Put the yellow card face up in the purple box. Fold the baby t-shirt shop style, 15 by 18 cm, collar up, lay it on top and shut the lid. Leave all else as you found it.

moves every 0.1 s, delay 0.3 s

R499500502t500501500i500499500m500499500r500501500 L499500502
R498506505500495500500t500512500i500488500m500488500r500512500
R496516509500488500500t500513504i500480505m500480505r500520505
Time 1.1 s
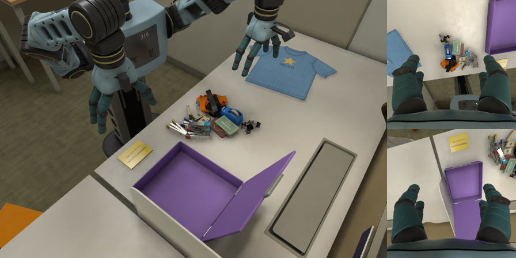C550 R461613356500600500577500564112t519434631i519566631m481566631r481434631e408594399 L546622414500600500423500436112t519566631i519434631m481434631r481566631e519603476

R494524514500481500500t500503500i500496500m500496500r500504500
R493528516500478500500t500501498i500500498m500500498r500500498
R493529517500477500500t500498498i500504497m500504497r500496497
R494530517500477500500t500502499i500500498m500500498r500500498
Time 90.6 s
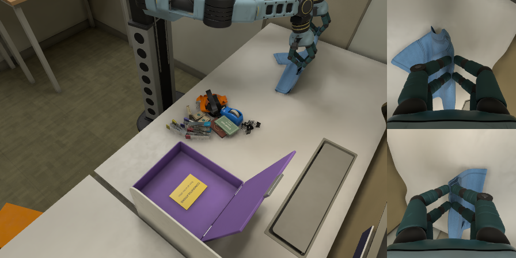C550 R607665469529594484418533546000t518491628i519506627m481507628r481492628e519604453 L638666525529594483582466454000t519510629i519493627m481492628r481508629e584596599

R488507505499500497500 L489508505
R488508505499500498500 L489508506499500498500
R488508506498500497500 L488508506498500497500
R488509507498500497500 L487508506498500497500
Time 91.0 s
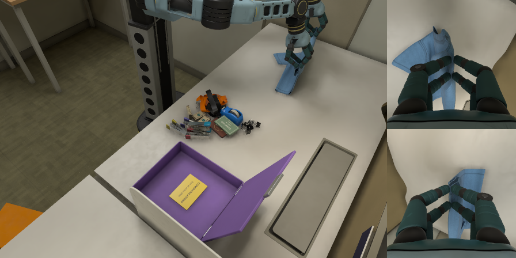C550 R605667471532593482419536546000t518491628i519506627m481507628r481492628e517604450 L636667526532593482581463454000t519510629i519493627m481492628r481508629e583595602

R487508507498500497500 L486509507498500497500
R486509506498500497500e496499495 L486509507498500497500
R486509506498500497500i500468476r500534474e497498496 L486509507498500497500
R486509507498500497500 L486509507498500496500t500476485
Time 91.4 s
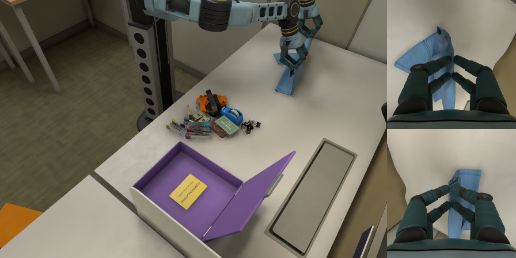C550 R601670473535592480420540545000t518491628i519506627m481507628r481492628e516604448 L632670528535592480580460455000t519510629i519493627m481492628r481508629e583596606

R486509507498500497500 L486509507498500496500
R486509507498500497500 L486509507498500496500
R486509507499500496500 L486508507498500497500
R486509507499500496500 L486509507498500497500
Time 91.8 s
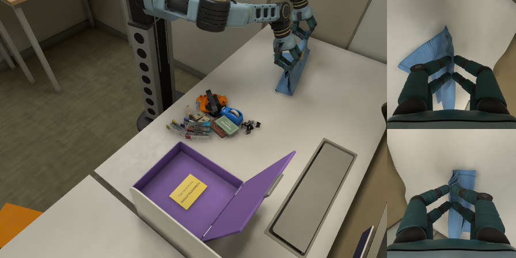C550 R597674475539590478422544544000t518491628i519506627m481507628r481492628e514603446 L628674531538590478578456456000t519510629i519493627m481492628r481508629e582596610

R486509507498500496500 L486509507498500496500
R486510507498500496500 L486510507498501496500
R486511507498500496500 L486511507498500496500
R486511507498500496500 L486511507498500496500
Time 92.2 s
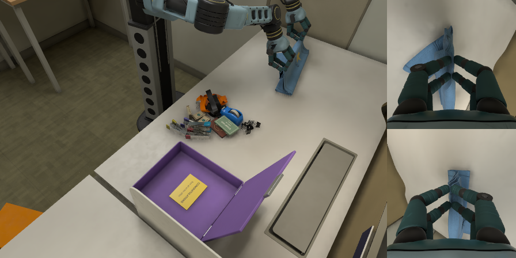C550 R593677478542587476424549543000t518491628i519506627m481507627r481492628e513604445 L624677533542587476576451458000t519510629i519493627m481492628r481508629e581598614

R486512507497500496500 L486512507498500496500i500532476e497515511
R486512507497500496500 L486511507498500496500
R485512508498500496500 L486512508498500496500
R485511508498500496500 L485511507497500496500
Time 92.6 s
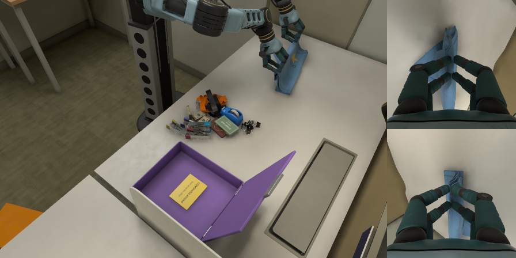C550 R588681480547585474427553542000t518490628i519506627m481507627r481492628e512606444 L619681535546585474574447459000t519510629i519494627m481492628r481508629e580600617

R486512507498500496500 L485511507497500496500
R487511507498500496500e503505504 L486510506498500496500
R490508505 L491507505499500497500
Rt500523486 L495503502
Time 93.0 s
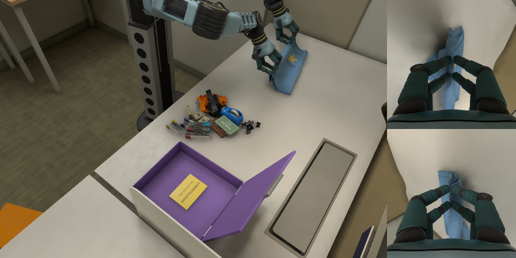C550 R584685482550581471429558540000t518490628i519506627m481507627r481492628e512608444 L615685538550582472571442460000t519510629i519494627m481493628r481509629e579605621

hold
hold
hold
L499499500
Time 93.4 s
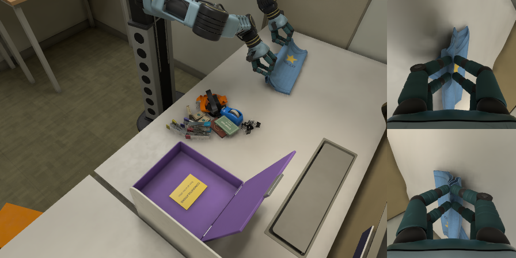C550 R581688484553579470431561539000t518490628i519506627m481507627r481492628e513610445 L612688540553579470569439461000t519510629i519494627m481493628r481509629e578607623

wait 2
R504493497500500501500 L504493497500500501500
R509486494501500502500 L509487495501500502500
R512481492502500503500 L512482492502500502500
R513480491 L513480492502500503500
R513480491502500503500 L513479492502500503500
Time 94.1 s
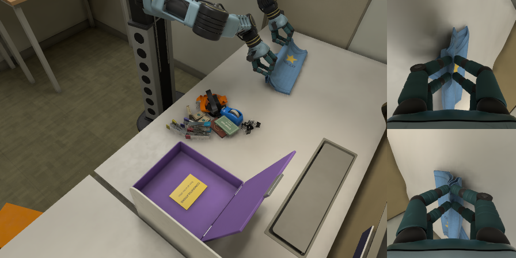C550 R582687484553580470431561539000t518490628i519506627m481507627r481492628e513609445 L613687539553580470570439461000t519510629i519494627m481493628r481509629e578607623

R513480492502500503500 L513479492501500503500
R513480492502500503500 L513479492502500503500
R513480492502500503500 L513480492
R512482492 L512482493502500502500
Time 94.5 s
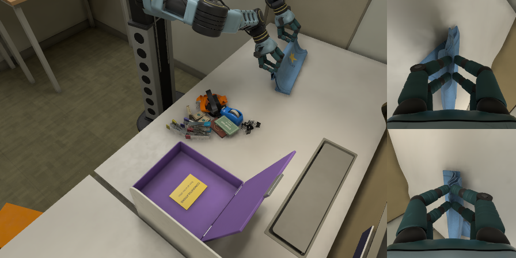C550 R586680481550582472429557541000t518490628i519506627m481507627r481492628e512606444 L617680537550582472572443460000t519510629i519494627m481493628r481509629e579604621

R511485493501500502500 L510484493501500502500
R510486494 L509485494501500502500e502491491
R509487494501499502500e502494503 L508486495501500502500e502491491
R509487494 L508486495
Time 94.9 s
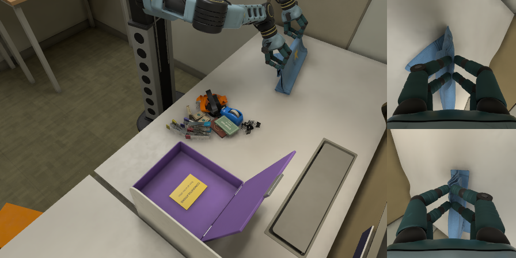C550 R591674478547584474427554542000t518490628i519506627m481507627r481492628e512603444 L622674534547584474573446459000t519510629i519494627m481493628r481509629e580601619

R510487494501500502500 L508486495501500502500
R510487494 L508486495
R509488494501500501500 L507487496501500502500
R505492496501500501500 L505490497
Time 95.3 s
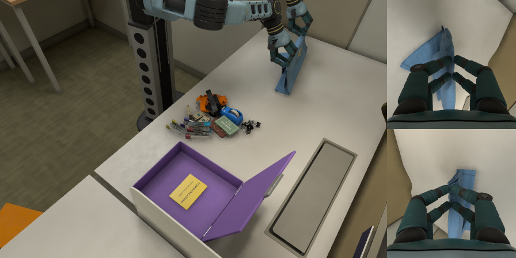C550 R595670476545586475425552542000t518490628i519506627m481507627r481492628e512601444 L625670532545586474575448458000t519510629i519494627m481493628r481509629e580598616

hold
L500497499
R499499500
hold
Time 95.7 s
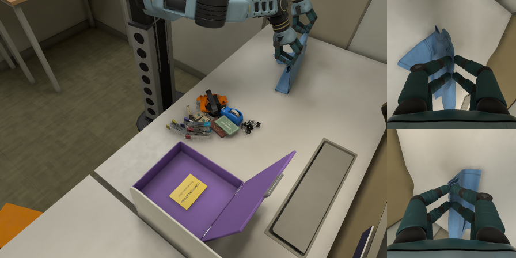C550 R598667475544587476424550542000t518490628i519506627m481507627r481492628e513600445 L628666531543587475576450458000t519510629i519493627m481493628r481508629e581596614

hold
hold
hold
hold
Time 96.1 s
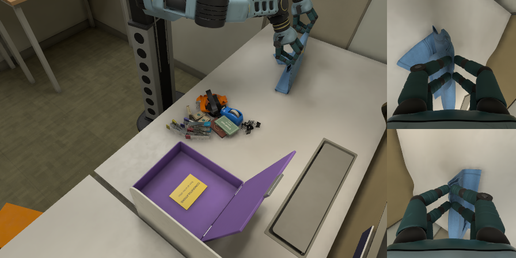C550 R598666475543587476424550543000t518490628i519506627m481507627r481492628e513600445 L628666531543587475576450458000t519510629i519493627m481493628r481508629e581596614

hold
hold
R498503500 L498503500
R497506500 L498508501
